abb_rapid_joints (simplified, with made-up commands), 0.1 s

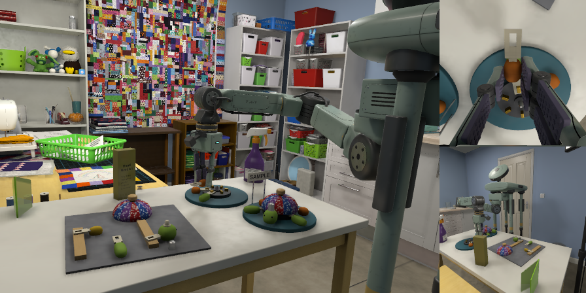R joints 24 103 -83 107 -76 93 -26, 631 242 79, 0 0 -100, 94 35 0, 21. Torso joints 555. Base. Camera -240 722 365, 84 -51 -18, -51 -86 5
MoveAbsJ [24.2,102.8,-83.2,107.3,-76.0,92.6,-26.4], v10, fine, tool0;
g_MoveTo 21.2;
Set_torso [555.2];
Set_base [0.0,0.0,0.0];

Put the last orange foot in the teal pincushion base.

MoveAbsJ [30.2,101.8,-82.5,106.3,-76.4,93.9,-36.3], v300, fine, tool0;
g_MoveTo 18.3;
